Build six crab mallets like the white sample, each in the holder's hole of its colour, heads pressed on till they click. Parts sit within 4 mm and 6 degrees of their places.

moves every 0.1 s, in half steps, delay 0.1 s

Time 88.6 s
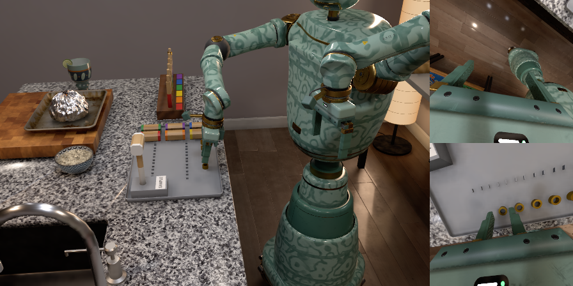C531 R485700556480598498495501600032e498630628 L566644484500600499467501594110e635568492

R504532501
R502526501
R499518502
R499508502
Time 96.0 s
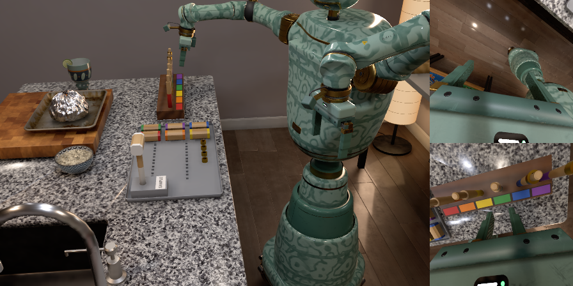C531 R460670697479598499494500600032e537621727 L566644484500600499467501594110e635568491

R526520394
R523522395
R523522397e454494474
R523522397
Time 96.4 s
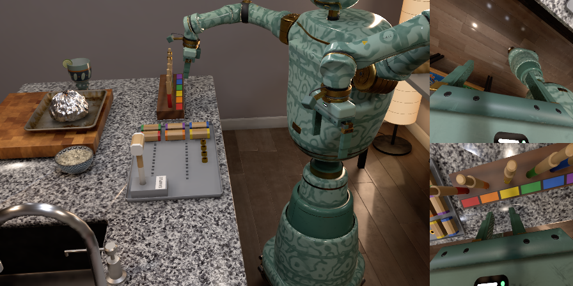C531 R465675674480598499495500600032e530621724 L566644484500600499467501594110e635567491

R521520397
R521522397
R521520397
R521520397e441496441
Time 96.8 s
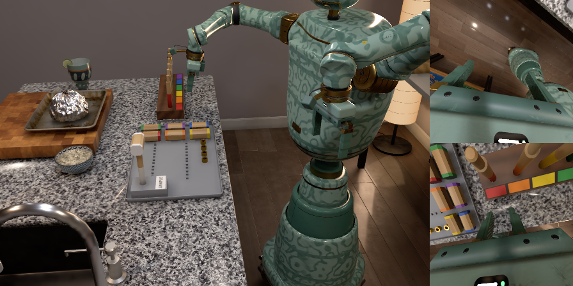C531 R469680652480598499495499600032e519621715 L566644484500600499467501594110e635567491

R521522397e441496432
R521520397e443498426
R521520397
R518520398
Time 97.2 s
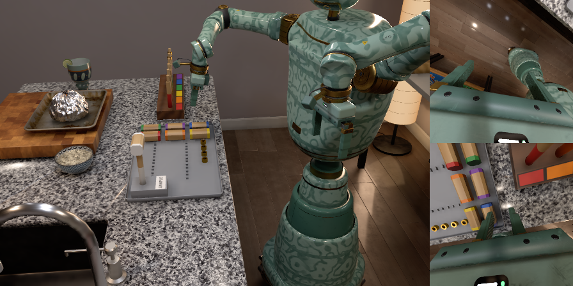C531 R474685629480598499494499600032e505620700 L566644484500600499467501594110e635568491

R520522398
R521522397
R521522397
R518520398
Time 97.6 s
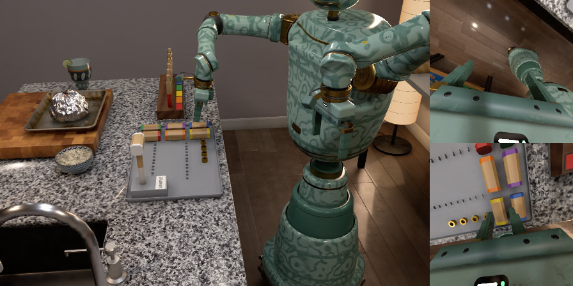C531 R478690607480598500495499600032e496621680 L566643484500600499467501594110e635568492

R518520398
R520522398
R520522398
R517520400
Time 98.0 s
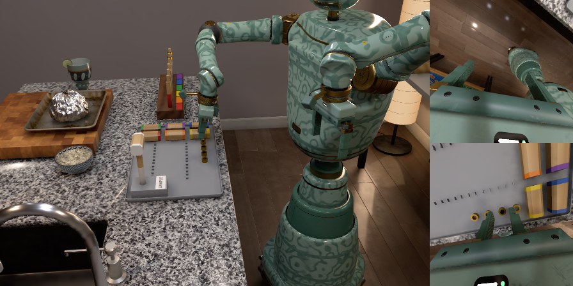C531 R482694584481598500495499600032e492624657 L566644484500600499467501594110e635568492

R515518411
R512514432
R506506464
hold
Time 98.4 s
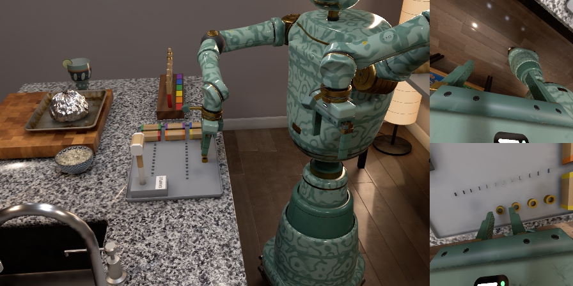C531 R485698567481598500494499600032e494628638 L566644484500600499467501594110e635568492

hold
R499500502
R500504500
R502520501
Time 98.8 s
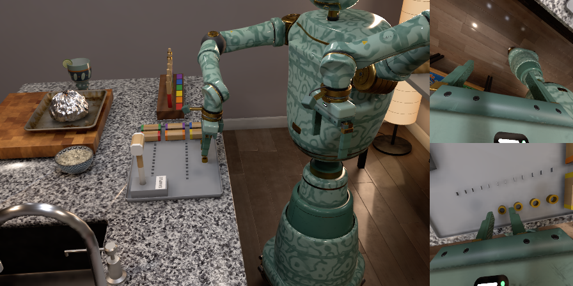C531 R484698567480598499494500600032e495628637 L566643484500600499467501594110e635568492

R501538503
R501542503
R501536503
R500520500
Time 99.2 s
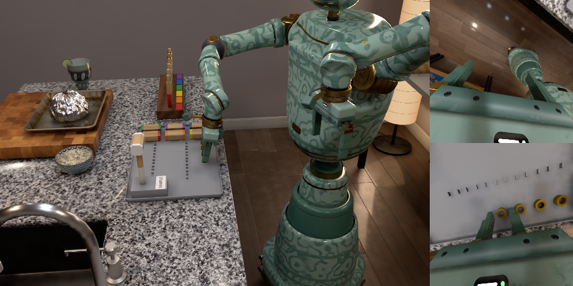C531 R485706567481598499494500600032e495632637 L566644484500600499467501594110e635568492

hold
hold
R501498503499500502468
hold
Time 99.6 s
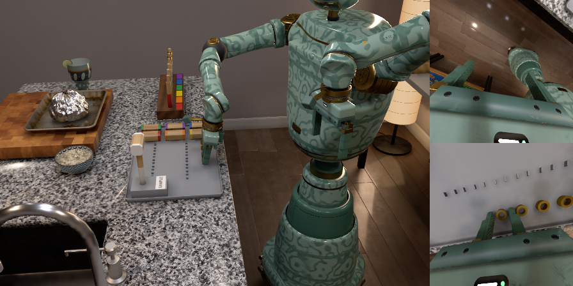C531 R485708567480598499494500600032e496634636 L566644484500600499467501594110e635568492

R500498500
hold
R500494500
R499472502
R498450510
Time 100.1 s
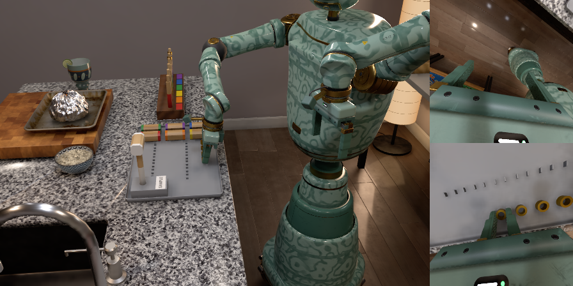C531 R484707567480598499494500600020e495634636 L566644484500600499467501594110e635568492

R492442538
R483444566
R476450585
R474456595501500498500
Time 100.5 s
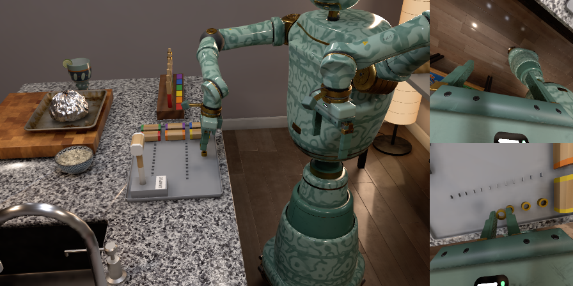C531 R483696574479598498494500600020e493626645 L566644484500600500467501594110e635568492

R475460598
R475462598
R472464599
R472466599
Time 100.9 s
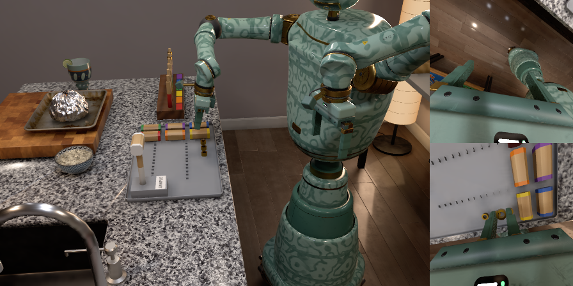C531 R477687594480598498494501600020e493620666 L566644484500600500467501594110e635568492

R472466599
R474466601
R474466601
R474468599
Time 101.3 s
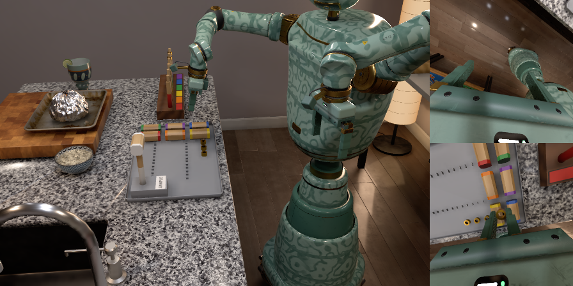C531 R472679615480598498494501600020e498617686 L566644484500600500467501594110e635568492

R474468599
R474468599
R472468599
R472468599
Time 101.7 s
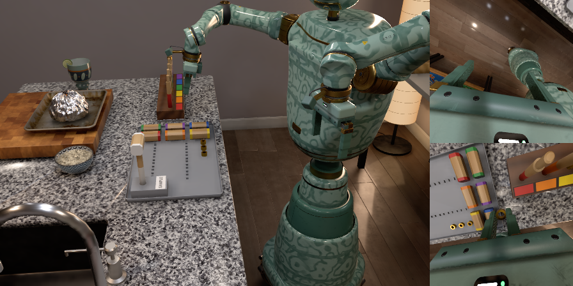C531 R467673634480598498494501600020e508616703 L566644484500600500467501594110e635568492

R472468599
R474470599
R474470599
R474468599
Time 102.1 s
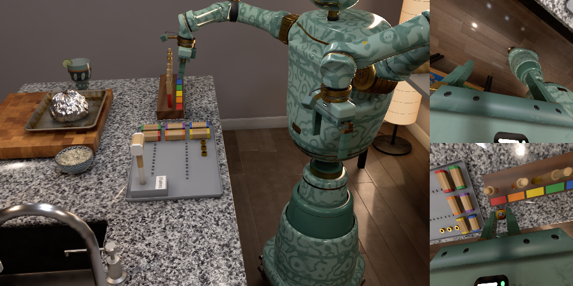C531 R460666658480598498494501600020e518617714 L566644484500600499467501594110e635568492

R473468597
R473470597
R472470599
R475470598
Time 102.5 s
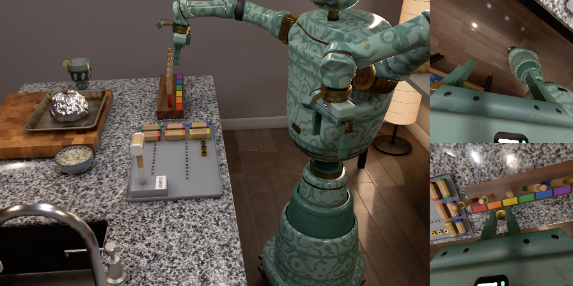C531 R455659680480598498494501600020e525618720 L566644484500600499467501594110e635568492

R478474584
R482480564
R489488534
hold
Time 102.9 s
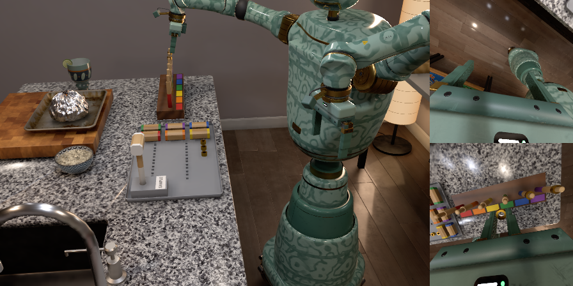C531 R450654698480598498494501600020e527618722 L566643484500600499467501594110e635568492

hold
hold
hold
hold
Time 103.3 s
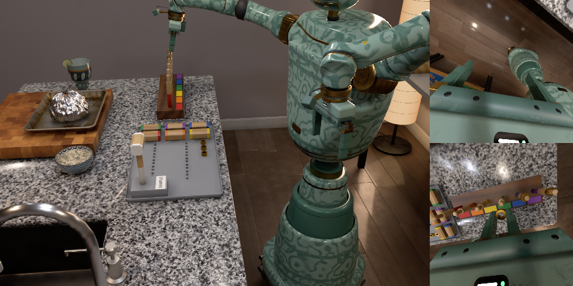C531 R450653699480598498494500600020e527618722 L566644484500600499467501594110e635568492

hold
hold
R503500499
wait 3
R489514500
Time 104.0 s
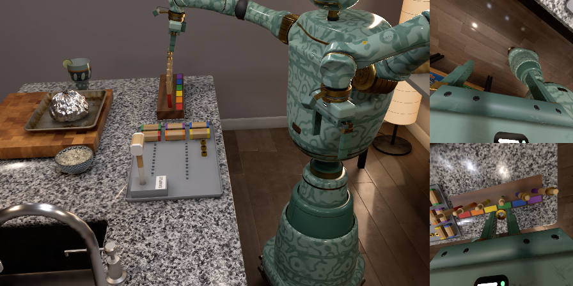C531 R450653699480598498494500600020e527618722 L566644484500600499467501594110e635568492

R480528501
R483532500
R489528500
R496524500
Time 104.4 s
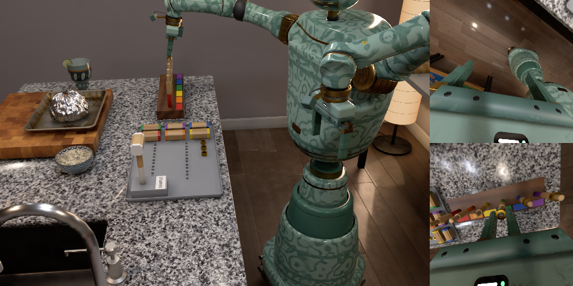C531 R446659699480598498494500600020e525618721 L566644484500600499467501594110e635568492

R500522500
R502514501
hold
hold
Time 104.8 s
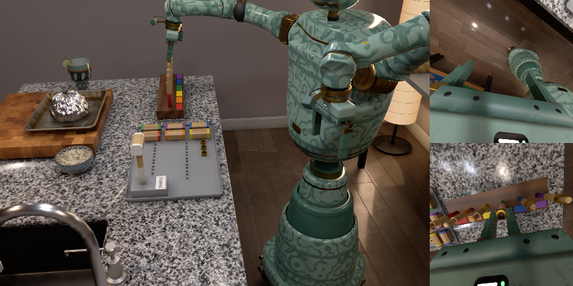C531 R446663699480598498494500600020e526619721 L566644484500600499467501594110e635568492

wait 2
R500512500
R500524500
R500526500
R502520501500500500512
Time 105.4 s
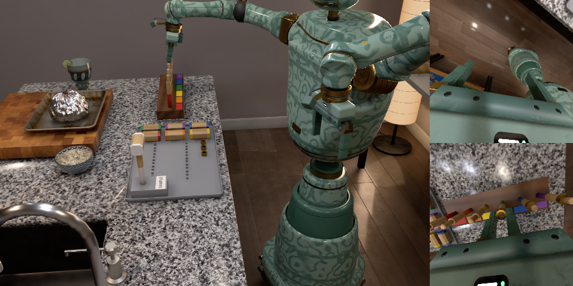C531 R446666699480598499494500600020e526620721 L566644484500600499467501594110e635568492

R502510501
hold
hold
R504498500
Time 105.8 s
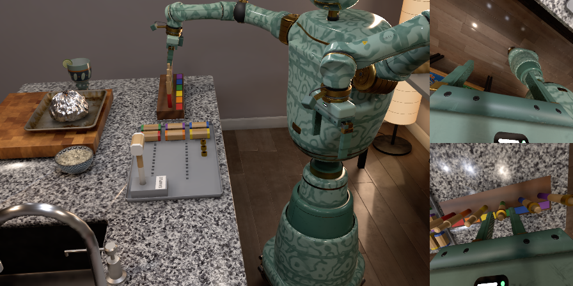C531 R446668699480598499494500600032e526620721 L566644484500600499467501594110e635568492

R530494501
R554490499
R558496477
R550506449
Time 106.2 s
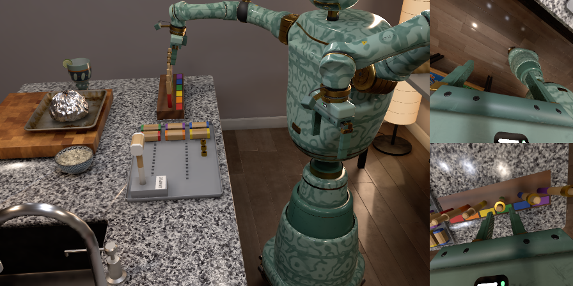C531 R452668699479598499494500600032e531621724 L566644484500600499467501594110e635568492

R539516421
R532520405
R530524400e472496485
R528524399e463492479
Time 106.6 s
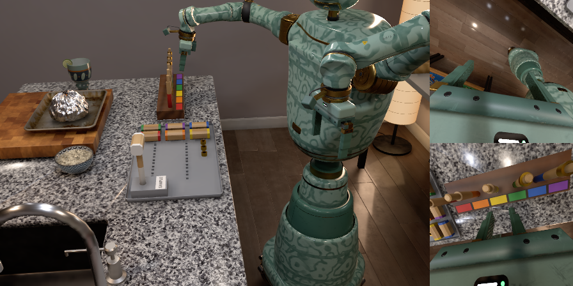C531 R461670684479598499494500600032e532621725 L566644484500600499467501594110e635568492

R526524399
R526524399
R526524399
R524526400
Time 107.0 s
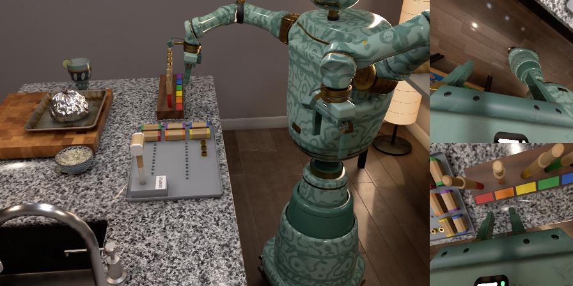C531 R466675665480598499494500600032e523620719 L566644484500600499467501594110e635568491

R524526400
R524526400
R522524399e444498429
R522524399e446498423
